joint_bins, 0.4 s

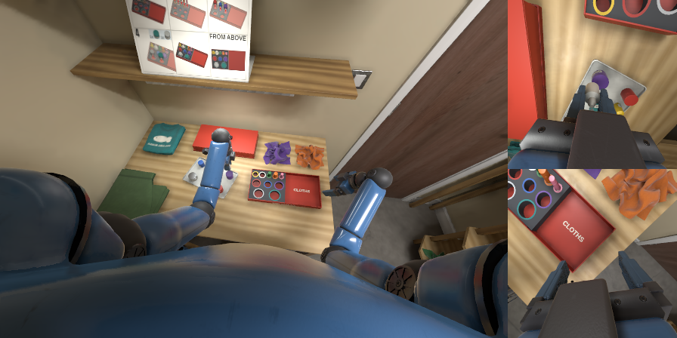R joints 26 6 105 26 -105 -73, 480 -309 128, 25 35 -91, 82 -57 0, 94. L joints -1 17 87 0 -104 -89, 540 209 94, 0 1 -100, -100 0 0, 27. Torso joints 747. Base. Camera 97 9 856, 50 7 -86, 14 -99 0

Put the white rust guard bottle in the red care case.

128 128 128 128 128 128 255 94 135 117 128 132 162 63 128 128 128 128
